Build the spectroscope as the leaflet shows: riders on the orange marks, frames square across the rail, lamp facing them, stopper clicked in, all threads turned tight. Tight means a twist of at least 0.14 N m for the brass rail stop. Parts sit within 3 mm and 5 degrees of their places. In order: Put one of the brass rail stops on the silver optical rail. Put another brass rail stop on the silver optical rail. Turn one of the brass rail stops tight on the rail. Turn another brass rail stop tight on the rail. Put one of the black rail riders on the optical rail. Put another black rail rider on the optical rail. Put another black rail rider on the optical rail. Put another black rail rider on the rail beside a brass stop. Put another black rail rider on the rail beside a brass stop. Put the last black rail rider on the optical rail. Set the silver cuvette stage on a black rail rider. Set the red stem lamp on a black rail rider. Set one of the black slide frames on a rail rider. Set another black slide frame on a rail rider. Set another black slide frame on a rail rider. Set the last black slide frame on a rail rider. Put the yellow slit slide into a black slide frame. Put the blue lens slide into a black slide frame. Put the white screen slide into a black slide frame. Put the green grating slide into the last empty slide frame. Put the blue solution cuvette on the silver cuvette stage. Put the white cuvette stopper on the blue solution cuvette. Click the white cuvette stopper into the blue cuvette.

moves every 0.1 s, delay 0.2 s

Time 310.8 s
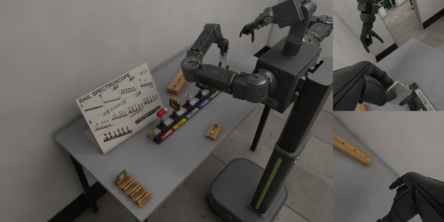C545 R625729634500600499426500568052t513496605i512583605m506536562r492534555l482533550e714688594 L584727588510599490433499426000t513467604i520455605m505455605r492464547l482464543e532695509

L500503499501500500500
hold
L500500499
hold
hold
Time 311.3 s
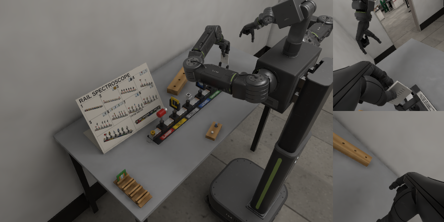C545 R625729634500600500426500568052t513496605i512583605m506536562r492534555l482533550e714688594 L585729589510599490432500427000t513467604i520455605m505455605r492464547l482464543e533696510

L499500498502501499500
L499501497505502498500
L499503496506502497500
L499505497
L499506498
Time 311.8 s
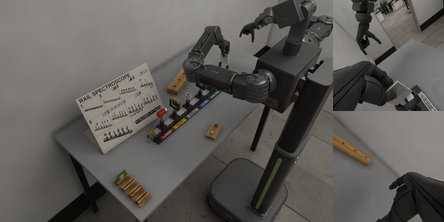C545 R625729634500600499426500568052t513496605i512583605m506536562r492534555l482533550e714688594 L584730589512599495431505428000t513467604i520455605m505455605r492464547l482464543e532698509

L499505500
L499505500
L500504499501500502500
L501504497503500503500
L502504496504500504500
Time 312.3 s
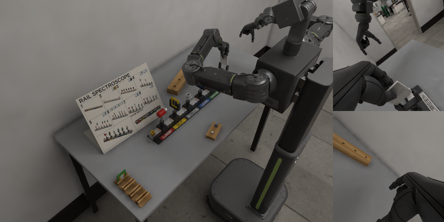C545 R625729634500600499426500568052t513496605i512583605m506536562r492534555l482533550e714688594 L584732589512599496430506428000t513467604i520455605m505455605r492464547l482464543e532700508

L502503496504500504500
L502503496503500504500
L502503497503500503500
L502504496503500503500
L502504496503500503500
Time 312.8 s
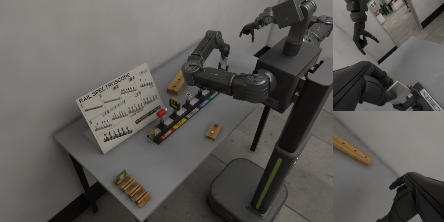C545 R625729634500600499426500568052t513496605i512583605m506536562r492534555l482533550e714688594 L585734588507600501430505429000t513467604i520455605m505455605r492464547l482464543e531700507

L502504496503500503500
L502504497503500503500
L502505498
L501506498
L501506498
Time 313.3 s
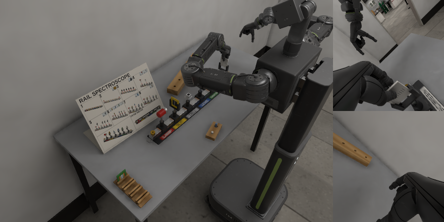C545 R625729634500600499426500568052t513496605i512583605m506536562r492534555l482533550e714688594 L585736588503600505430505429000t513467604i520455605m505455605r492464547l482464543e530701506

L500506498
L500506498
L500506498
L500506499
L500506499
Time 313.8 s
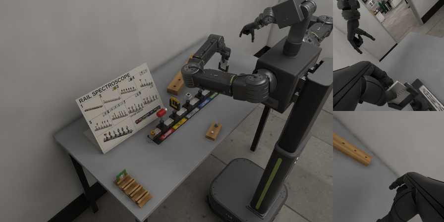C545 R625729634500600499426500568052t513496605i512583605m506536562r492534555l482533550e714688594 L585739588502600505430505429000t513467604i520455605m505455605r492464547l482464543e530702505

L500506499
L500505498
hold
hold
hold
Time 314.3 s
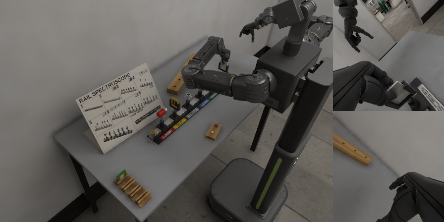C545 R625729634500600500426500568052t513496605i512583605m506536562r492534555l482533550e714688594 L585741588502600505430505429000t513467604i520455605m505455605r492464547l482464543e531704505

L500500499t501492497i499504498m500504498
Lt500499500i500501500m500501500
Lt500501500i500499500m500499500
L500498498t500501500i500498500m500498500
L500489498t500502500i500498500m500498500
L499477497t500502500i500497500m500497500e497486501
L495469492500499500500t500507500i500493500m500492500r500501502l500501501e493482497
L489468484500497500500t500505500m500493500r500502505l501502503e487481488
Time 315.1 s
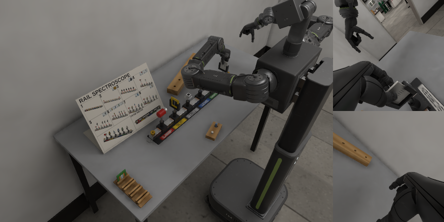C545 R625729634500600499426500568052t513496605i512583605m506536562r492534555l482533550e714688594 L585737588502600505430505429006t513471605i520452605m505452606r492464547l482464543e530702505

L478477470500492500500r500500504l501502505
L467487456499489499500r500500502l500501503
L459495446499486499500r500500502
L455499441499485499500l500500501
L454500439499484500500
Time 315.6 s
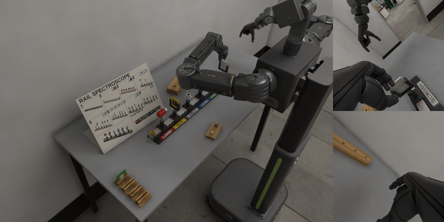C545 R625729634500600499426500568052t513496605i512583605m506536562r492534555l482533550e714688594 L575730575502600505439506421016t513475605i520446605m505446606r492465552l482467547e521697492

L454501439498484500500r500500502l500500501e482495424
L454500439498484500500l500500501
L453500439498485499500l500500501
L453500439498485499500r500500501l500500501
L453501438498484499500l500500501
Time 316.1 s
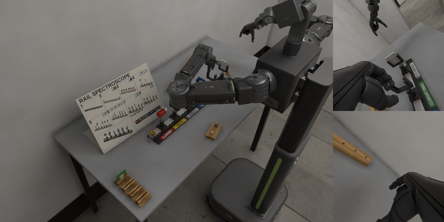C545 R625729634500600499426500568052t513496605i512583605m506536562r492534555l482533550e714688594 L556730550502600505459505409017t513475605i520446605m505446606r492466554l482467548e514696459

L453501438498484500500r500501501l501501501
L453500438498484500500
L454500439498484500500
L454500439498484500500
L454500440498484500500
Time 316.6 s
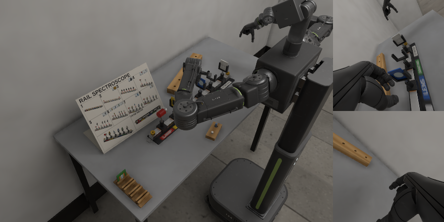C545 R625729634500600499426500568052t513496605i512583605m506536562r492534555l482533550e714688594 L536730524502600504481504402017t513475605i520446605m505446606r492467555l482468550e522691426

L454500441499485500500
L457501443499486500500
L459502446499486500500
L459505446498486500500e531488470
L459506446499485500500
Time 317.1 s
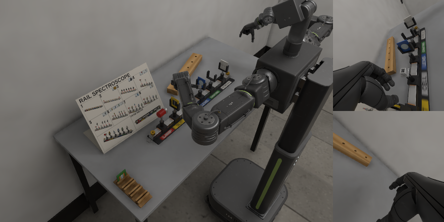C545 R625729634500600500426500568052t513496605i512583605m506536562r492534555l482533550e714688594 L517730500501600503502503400017t513475605i520446605m505446606r492467555l482468550e537682405

L459508446499486500500
L459509446499486500500
L460511448498486501500
L461514449498486501500
L461517448499486501500
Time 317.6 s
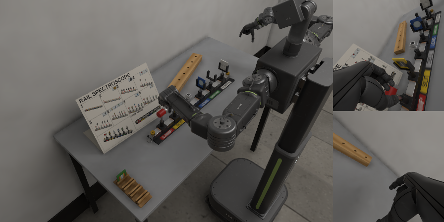C545 R624728634500600500426500568052t513496605i512583605m506536562r492534555l482533550e714688595 L498735475501600502525502403017t513475605i520446605m505446606r492467555l482468550e548678396

L459520446499486500500
L458522443499485500500
L457523443499485501500
L456523443499485501500
L456523443499485501500
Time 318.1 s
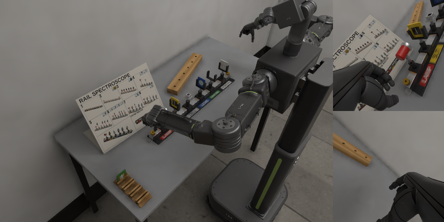C545 R624729634500600500426500568052t513496605i512583605m506536562r492534555l482533550e714688595 L482742455501600502543501410017t513475605i520446605m505446606r492467555l482468550e550678395

L456523443498485501500
L457523443498485501500
L457523444498485501500
L458522445499485501500
L461520450499486501500
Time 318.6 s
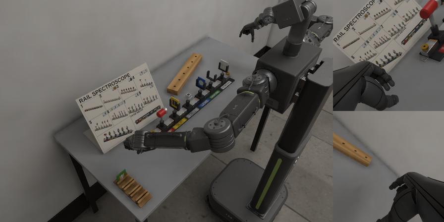C545 R624728634500600500426500568052t513496605i512583605m506536562r492534555l482533550e714688595 L461753428501600501563500423017t513475605i520446605m505446606r492467555l482468550e543683399

L467517457499488501500
L479511473498492501500
L490505487
hold
hold
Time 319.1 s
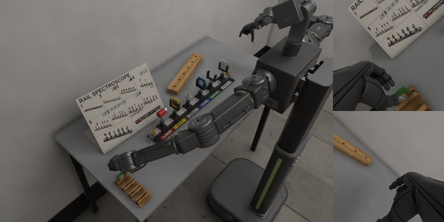C545 R624728633500600500426500568052t513496605i512583605m506536562r492534555l482533550e714688595 L451759414501600500573500431017t513475605i520446605m505446606r492467555l482468550e533688409

hold
hold
hold
L500506501
L501513502
L501518502
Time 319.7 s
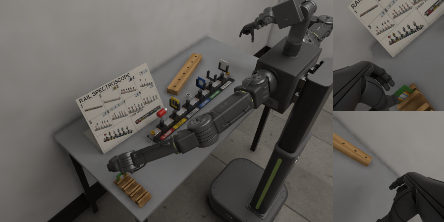C545 R624728633500600500426500568052t513496605i512583605m506536562r492534555l482533550e714688595 L450759414500600500573500432017t513475605i520446605m505446606r492467555l482468550e533689409

L501519502
L501514500
hold
hold
hold
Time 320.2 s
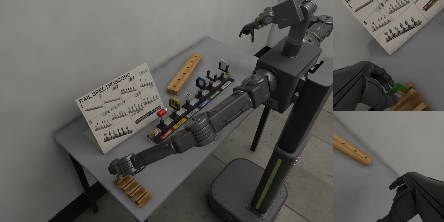C545 R624728634500600500426500568052t513496605i512583605m506536562r492534555l482533550e714688595 L450766415500600500573500432017t513475605i520446605m505446606r492467555l482468550e531692412

L501499500
hold
Lt500494500i500505500m500506500
hold
Lt500494500i500505500m500506500
Lt500494500i500506500m500506500
Lt499495500i500505500m500506500
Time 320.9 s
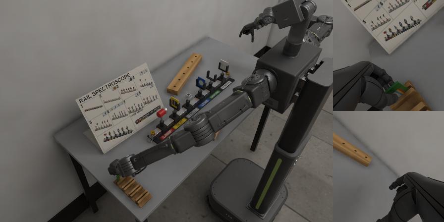C545 R624728633500600500426500568052t513496605i512583605m506536562r492534555l482533550e714688595 L450766415500600500573500432007t513470605i520450605m505451606r492467555l482468550e531692412

Lt499495500i500506500m500506500
Lt500495498i499502499m500503498
Lt501488496i498504498m499504497r500499498l500499499
Lt502482492i498505496m499506495r500500497l500500498
Li498506497m499507496
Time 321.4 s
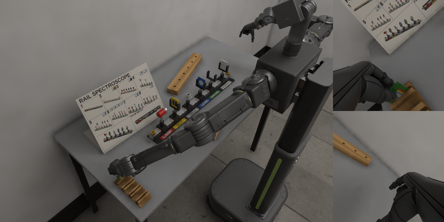C545 R624728634500600500426500568052t513496605i512583605m506536562r492534555l482533550e714688595 L450766415500600500573500432001t513468606i520455606m506455606r492467555l482468550e531692412

L501498500i498508497m499509495r500500498l501500498
L501496500t502485494r500500498l501500498
L501489500r500500498
L501480500i499508497m500509496r500500498l500500498
L503471503501499500500
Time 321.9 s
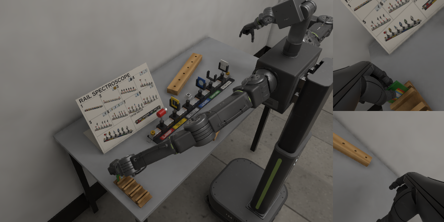C545 R624728633500600500426500568052t513496605i512583605m506536562r492534555l482533550e714688595 L450766415500600500573500432000t513466604i519454605m505454605r492466552l483467546e531691412

L507464508r499500498l500500498
L513463520
L521464535
L528467549r500499499l500499499
L532468556
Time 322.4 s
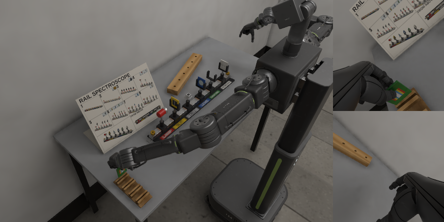C545 R624728633500600500426500568052t513496605i512583605m506536562r492534555l482533550e714688595 L453752420500600500574500432000t513466605i520454605m506455606r492467549l482467544e539685403

L534469559
L534470559501501500500
L534471560r500499499l500499500
L534471559
L534471559
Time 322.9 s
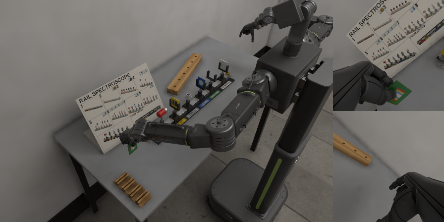C545 R624729634500600500426500568052t513496605i512583605m506536562r492534555l482533550e713688595 L465740442499600499574500432000t513466605i520454605m506455606r492466548l482466543e548678397

L535472559
L534473559
L534474558
L532477555
L531481553501500500500
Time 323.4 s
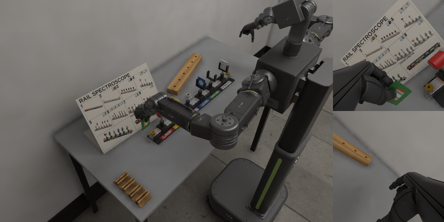C545 R624729634500600500426500568052t513496605i512583605m506536562r492534555l482533550e713688595 L479729467499600500573500432000t513466604i520454605m506455606r492465548l482465543e546676398

L527487547
L523492539
L516496527
hold
hold
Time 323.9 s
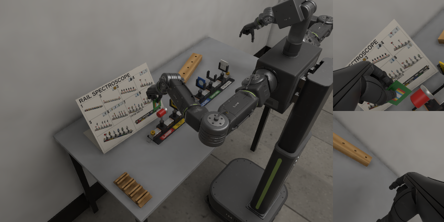C545 R624729634500600500426500568052t513496605i512583605m506536562r492534555l482533550e714688595 L490722488499600500574501432000t513466605i520454605m506455606r492465548l482465543e538680404

L502500500
hold
hold
L512499512500507499500
L524498525499515499500
L537498539499523498500
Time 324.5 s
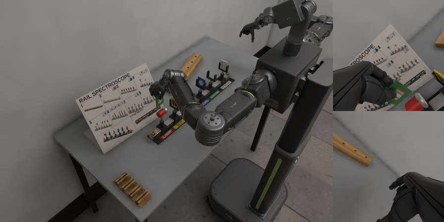C545 R625728634500600500426500568052t513496605i512583605m506536562r492534555l482533550e714688594 L493722491500600500572500431000t513466605i520454605m506455606r492465548l482465543e537681405

L544498546498528498500
L549498550499530497500
L551497551499531497500
L551497552499531497500e471519545
L550497552499532497500e472518551
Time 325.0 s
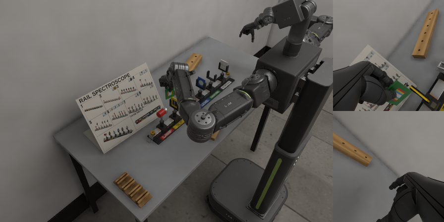C545 R624729634500600500426500568052t513496605i512583605m506536562r492534555l482533550e714688595 L508721508502600498545497411000t513466604i520454605m506455606r492465548l482465543e528687416

L550497552500532497500e474515557
L550498552500531496500
L551497552500531496500e481510565
L551497552500531495500e485503566
L549497549501530496500e490494564
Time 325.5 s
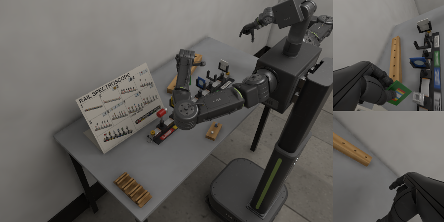C545 R625729634500600500426500568052t513496605i512583605m506536562r492534555l482533550e714688594 L529721531505600495500495400000t513466604i520454605m506455606r492465548l482465543e517694441

L546499546501528496500e495496563
L543502544501527496500e500500562
L542507544501526496500
L543511544502526496500
L542515543502525495500e513505559
